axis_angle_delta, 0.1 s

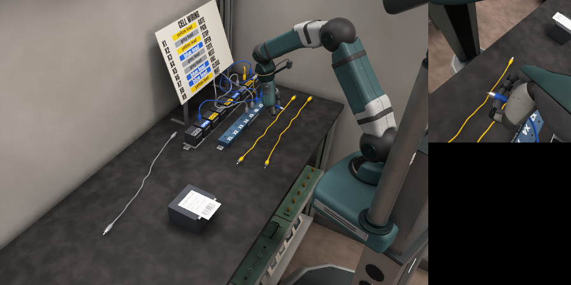R 514 -80 136, -5 -54 -84, -44 77 -47, 2, tips 18 34 106, 19 57 108, 7 45 63. Base. Camera -303 957 1027, 59 -51 -63, -66 -76 0

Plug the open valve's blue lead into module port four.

position: 1.2 1.0 1.0; rotation: -0.17 -0.92 -0.35 15.8; gripper: 0.0; thumb: 0.1 1.1 -0.6; index: 0.2 -1.3 -0.9; middle: 0.0 0.0 0.1
base: 0.0 0.0 0.0
